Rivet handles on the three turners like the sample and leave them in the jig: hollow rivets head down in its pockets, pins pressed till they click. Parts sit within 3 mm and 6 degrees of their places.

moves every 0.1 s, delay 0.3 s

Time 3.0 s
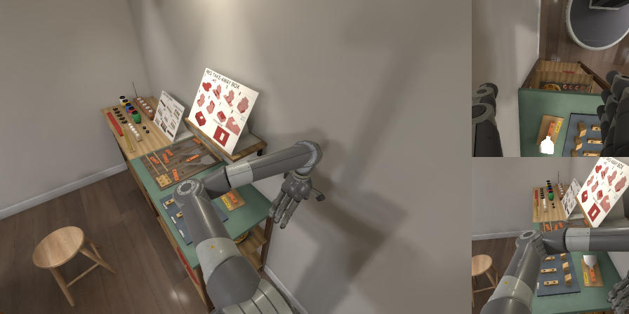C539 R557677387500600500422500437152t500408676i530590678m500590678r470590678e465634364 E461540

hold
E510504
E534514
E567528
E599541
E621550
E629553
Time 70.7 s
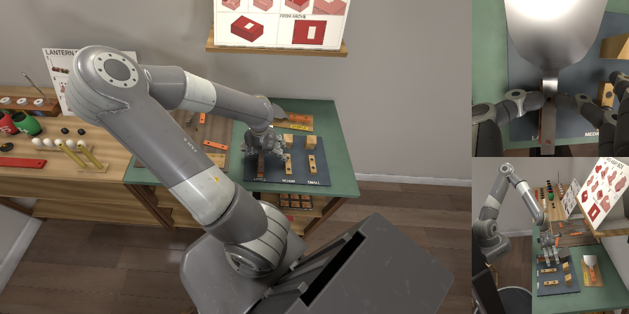C555 R526680380514598517599486493014t500480658i530594677m500517661r470594677e448556324 E460556

Rt500514492m500476484
Rt500516491m500473482
Rt500518489m500470479
Rm500469478
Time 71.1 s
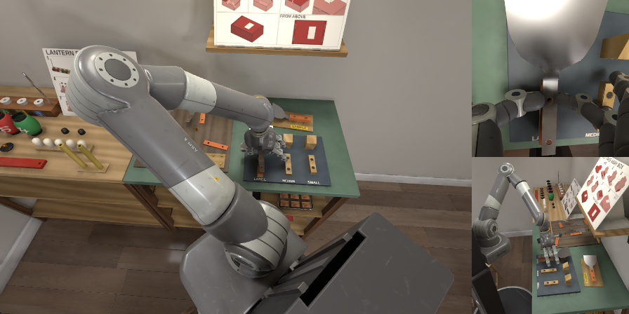C555 R526680380514597517599486494014t500480657i530595676m500517661r470594676e448557324 E460556

R500500500t500515491i500499501m500474482
R500498500t500513493m500477485
R500497500t500511494m500480488r500499501
Rt500507496i500496502m500486492r500496502
Rt500504498i500495502m500492495r500495502
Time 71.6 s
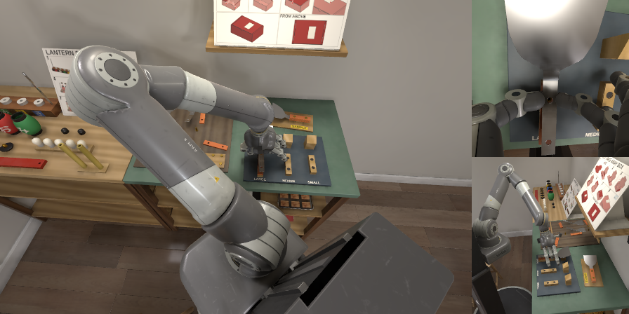C555 R526680380514598517599486494014t500480657i530594676m500517661r470594676e448556324 E460556

R500500500t500503498i500498501r500498501
Ri500501499m500493495r500501499
R500500500500501500500i500503499m500493496r500503499
R499501501500502500500i500503499
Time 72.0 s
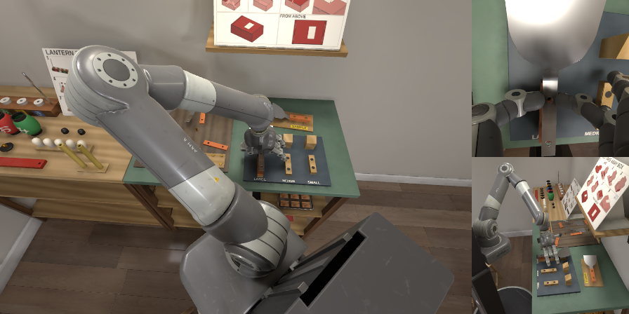C555 R526679380514598517599486494014t500480658i530591678m500517661r470590678e448556323 E460556

R499502501i500502499r500502499
R500502500
R501503500
Rr500501500
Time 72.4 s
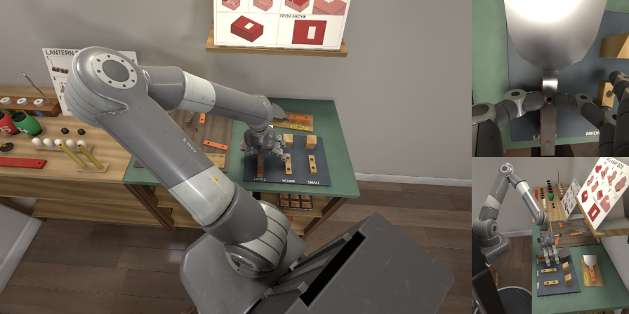C555 R526680380515598516599486492014t500479658i530594677m500517661r470593677e447557323 E460556

R500501500
hold
hold
hold
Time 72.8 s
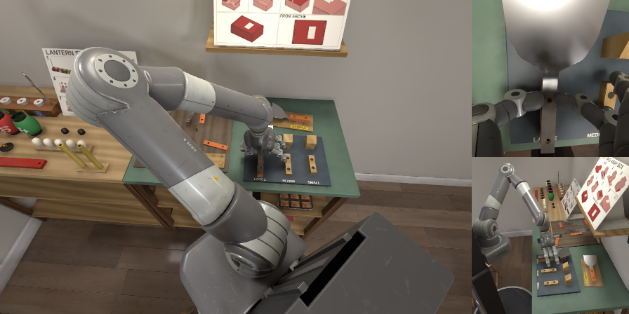C555 R526681380515598517599486492014t500479658i530594677m500517661r470595676e447557324 E460556

R500500500500499500500
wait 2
R500501500
R500502500
R501502499
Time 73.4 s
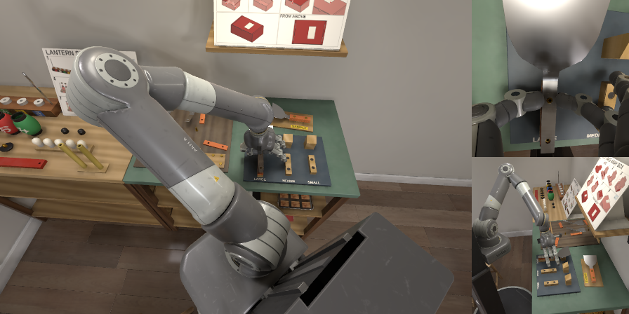C555 R526681380515598517599486493014t500479658i530594677m500517661r470594676e448557324 E460556

R501502499
hold
hold
hold
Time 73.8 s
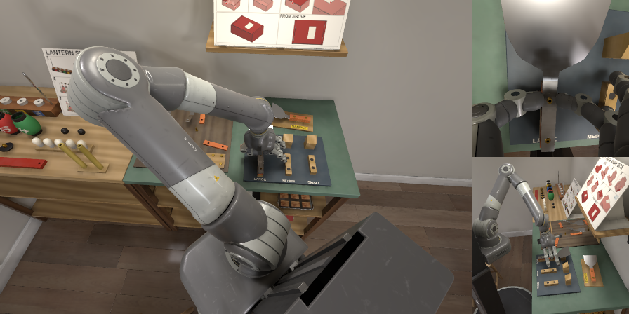C555 R526682380515598517599487493014t500479658i530594677m500517661r470594676e448557325 E460556

Rt500502499m500497498
Rt500499500m500499500
Rt500498500m500502500
Rt500497500m500503500
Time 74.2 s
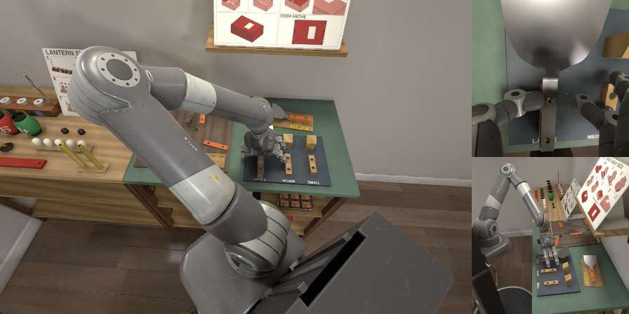C555 R526682380515598517599486493014t500479657i530594677m500517661r470594676e448557325 E460556

Rt500495500i500506497m500507500r500506497
Rt500496500i500516491r500516491
Ri500517491r500517491
Ri500516490r500516490
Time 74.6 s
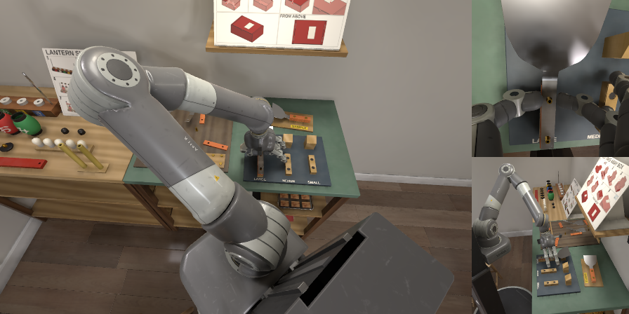C555 R526682380515598517599486493022t500476658i530597675m500521661r470597675e448557325 E460556

Ri500514490r500515489
Ri500513490m500500499r500512491
Rr500509493
R500499500i500505496
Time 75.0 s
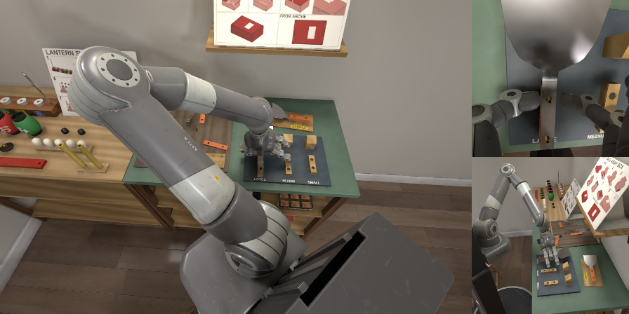C555 R526682380515598517599486493026t500474657i530615665m500524661r470616664e448557325 E460556

R500494500t500501500m500498499
R500488500500499500500t500504499i500498502m500494498r500498501
R500483500499496500500t500501500i500501500m500498500r500499500
R500480500499491501500t500504499i500496503m500495498r500498502
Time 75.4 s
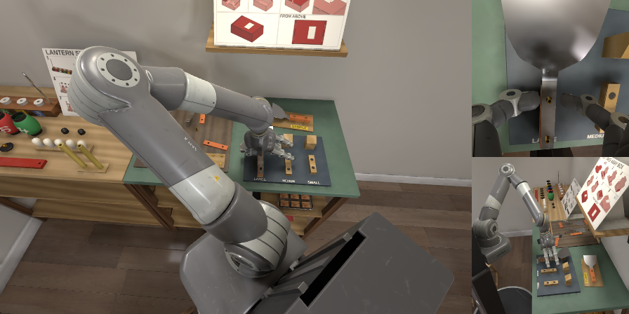C555 R526680380515598517599486493025t500474657i530624658m500523659r470625657e448557324 E460556

R497481502498486501500t500500501i500501499m500500501r500502498
R491486503497484501500t500503499i500499501m500495498r500497503
R482490506497483501500t500501500i500505495m500499501r500500499
R474493510497483502500t500501500m500502501r500505496
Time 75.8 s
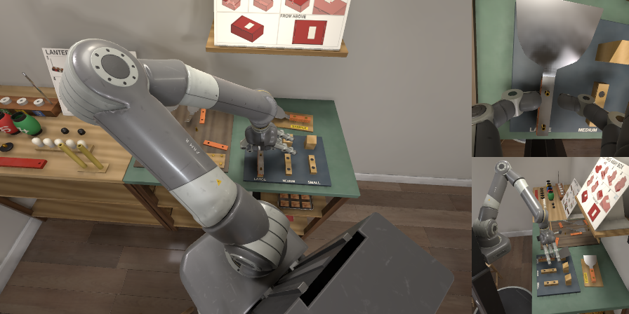C555 R525673380512598517599487506019t500477657i530619662m500519658r470624658e452550319 E460556

R469495511497483501500t500500501i500504496r500505496e499496491
R465498513498484501500i500503497m500503501r500505496e495500492
R464499512498484501500i500503497
R467500512497483501500
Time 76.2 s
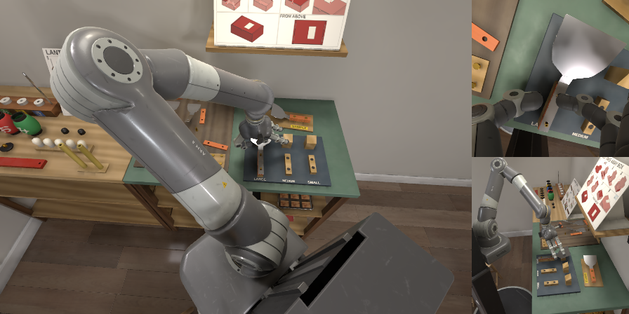C555 R515669384506599515594490532018t500478657i530620661m500519659r470622659e453546314 E460556

R468500512497483501500i500503497
R468500512497483500500i500503497
R467500511497483500500i500503497r500502498
R465501512498484500500i500503497
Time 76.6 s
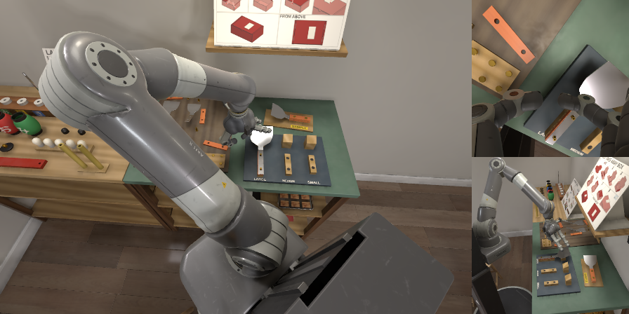C555 R500669389502599512583492555020t500477658i530618663m500520660r470623658e452546312 E460556

R466503512498484500500i500504496
R470506511497483500500
R477509509497483500500i500506495
R484512506498483500500
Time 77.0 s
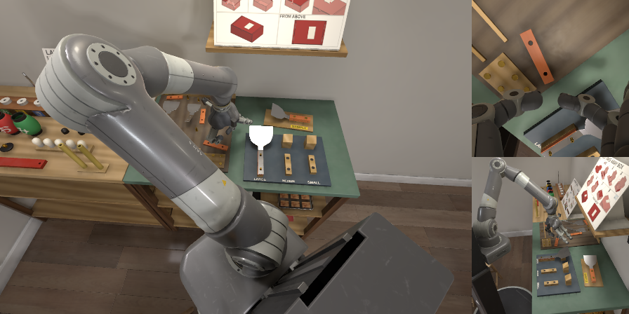C555 R485670394500600508566494575020t500477658i530615665m500520660r470623659e451548313 E460556

R490516503498483499500e498508512
R496522502498485499500i500505496e497510514
R499523501498488499500i500505496e499509514
R501517500499493500500i500505496e500506510
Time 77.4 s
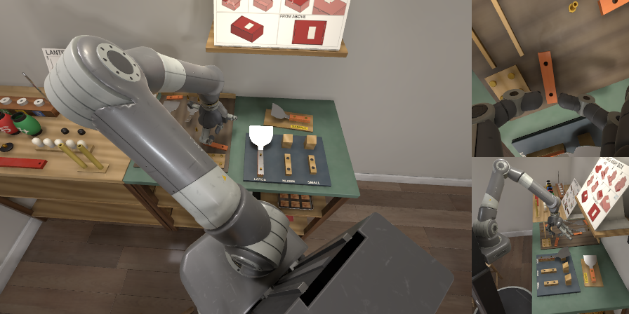C555 R477675397500600503544497590020t500477658i530618663m500520660r470623659e450550318 E460556

R500510499500497500500i500504496
R500504500i500503497
R500501500
hold
